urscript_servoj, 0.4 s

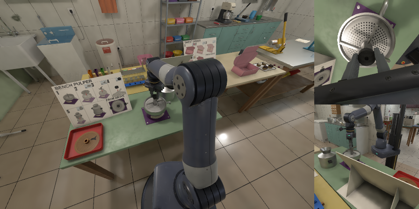R joints -23 35 70 -1 75 50, 523 196 186, 1 -1 -100, -44 -90 0, 34. Torso joints 431. Camera 20 158 675, 66 3 -75, 5 -100 0
servoj([-0.4058, 0.6060, 1.2157, -0.0131, 1.3137, 0.8654])
rq_move(176)
set_torso([0.431])

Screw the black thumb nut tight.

servoj([-0.4048, 0.5993, 1.2260, -0.0073, 1.2986, 1.7470])
rq_move(204)
